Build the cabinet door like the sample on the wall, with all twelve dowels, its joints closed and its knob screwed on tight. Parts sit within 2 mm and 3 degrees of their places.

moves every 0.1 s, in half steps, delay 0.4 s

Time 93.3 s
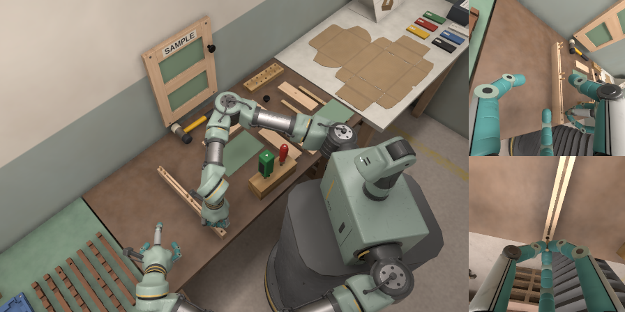C558 R474790365497600497590504543004t500491646i509505646m492505646e488724436 L432768343488557581507419558078t500547647i541476647m460476646e504747271

hold
hold
Ri493495496m507496496
R502504500
Ri492495496
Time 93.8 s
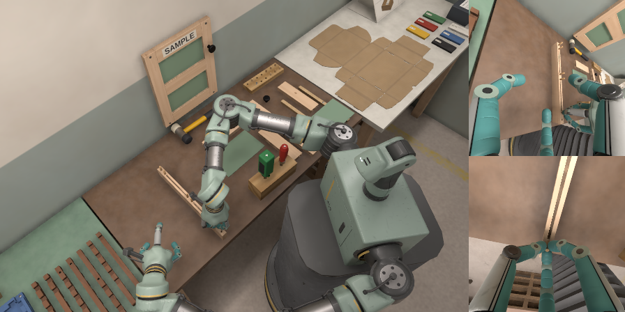C558 R474793365496600498590504543003t500491646i509505646m492505646e487725435 L432768343488557581507419558078t500547647i541476647m460476646e504747271

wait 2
Rt500503499i496497498m504498498
Rt500499500i499500500m501500500
Rt500498500i501501500m499501500
Rt500497500i502501500m497501500
Rt500497500i503502500m497502500
hold
Rt500498500i502501500m497502500
Rt500498500i502501500
R502486500m498501500
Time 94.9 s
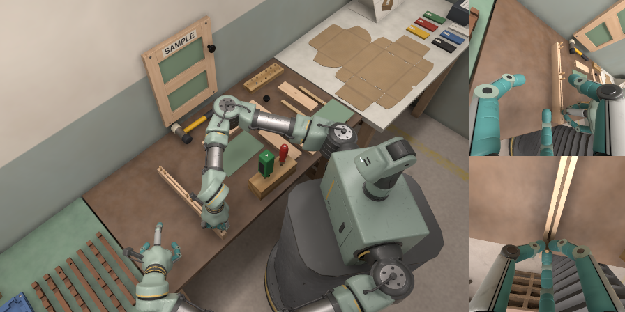C558 R473793365496600498590504543009t500488646i511507646m490506646e487726435 L432768343488557581507419558078t500547647i541476647m460476646e504747271

R502464500t500498501
R503442506m499501501
R508432515500502500500
R515440534500510500500
R522460557500520498500
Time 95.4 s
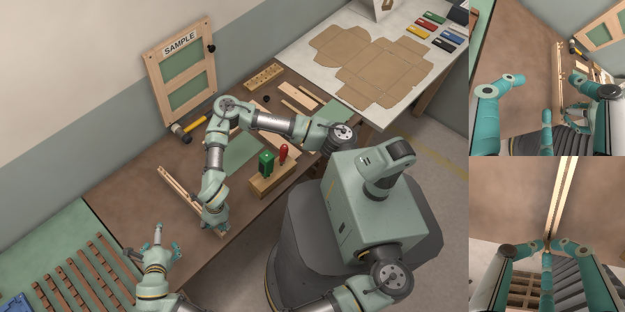C558 R474792365496600498590504543015t500485646i513508646m487508646e487725435 L432768343488557581507419558078t500547647i541476647m460476646e504747271

R531480591500532498500
R539492620498542498500
R546496643498548498500
R552498654500552498500
R555498660500554498500
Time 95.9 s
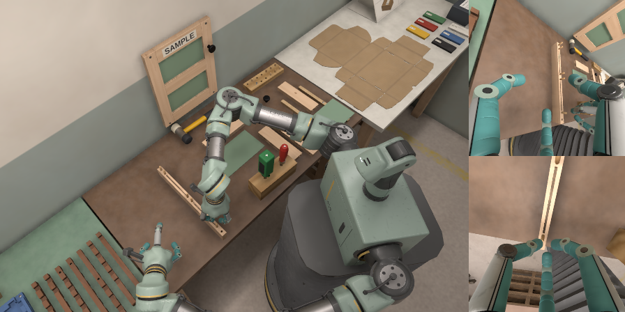C558 R476783370497600498593504537017t500484647i514508646m486509647e491719443 L432768343488557581507419558078t500547647i541476647m460476646e504747271

R555498660500554498500
R555498660500556498500
R555498660500554498500
R555498660499554496500
R555498660501554496500
